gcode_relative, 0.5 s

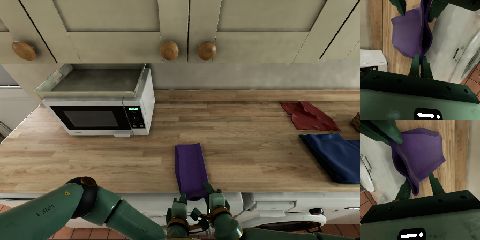R 319 -107 946, 80 16 -58, 59 1 81, 45. L 294 -12 929, 81 -14 -58, -58 -1 -81, 6. Base. Head 0 46. Camera 99 0 1583, 70 0 -72, 0 -100 0

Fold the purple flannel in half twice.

T1 G91 G1 X-11.1 Y-0.1 Z-12.8 A0.0 B0.0 C0.0 S13.1
T2 G91 G1 X0.0 Y0.0 Z0.0 A0.0 B0.0 C0.0 S6.5
